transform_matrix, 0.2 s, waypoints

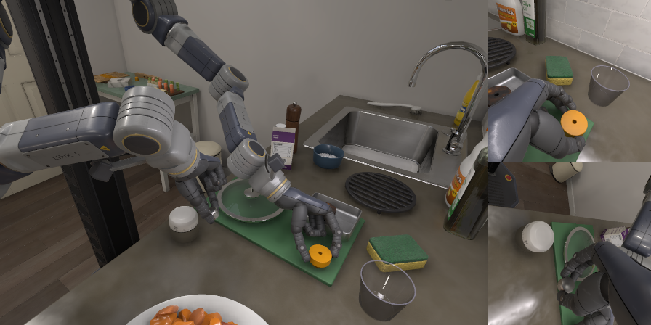R 532 -92 113, 40 11 -91, -61 77 -18, 19, tips 16 28 124, 24 62 126, 6 62 125, -10 43 56, -22 42 51. L 726 8 37, 53 -49 -70, -68 -74 0, 40, tips 15 -17 125, 23 -72 125, 6 -72 126, -10 -40 66, -21 -39 59. Base. Camera 806 -384 461, -48 71 -52, 82 57 2
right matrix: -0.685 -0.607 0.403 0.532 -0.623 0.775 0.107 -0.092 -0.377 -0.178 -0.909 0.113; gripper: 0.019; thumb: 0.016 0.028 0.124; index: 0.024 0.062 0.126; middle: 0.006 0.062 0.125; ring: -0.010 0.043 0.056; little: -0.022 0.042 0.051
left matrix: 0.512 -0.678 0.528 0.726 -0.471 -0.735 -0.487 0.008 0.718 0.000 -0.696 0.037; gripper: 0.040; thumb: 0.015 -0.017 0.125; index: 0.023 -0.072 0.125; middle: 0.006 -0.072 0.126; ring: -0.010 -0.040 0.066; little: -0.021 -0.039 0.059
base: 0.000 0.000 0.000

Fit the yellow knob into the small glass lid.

right matrix: -0.685 -0.607 0.403 0.532 -0.624 0.774 0.107 -0.091 -0.377 -0.178 -0.909 0.113; gripper: 0.004; thumb: 0.016 0.039 0.121; index: 0.024 0.060 0.125; middle: 0.006 0.054 0.121; little: -0.021 0.042 0.051
left matrix: 0.512 -0.677 0.528 0.726 -0.471 -0.736 -0.486 0.008 0.718 0.000 -0.696 0.042; gripper: 0.023; thumb: 0.016 -0.036 0.121; index: 0.022 -0.064 0.123; middle: 0.005 -0.063 0.123; ring: -0.010 -0.040 0.063; little: -0.020 -0.039 0.056
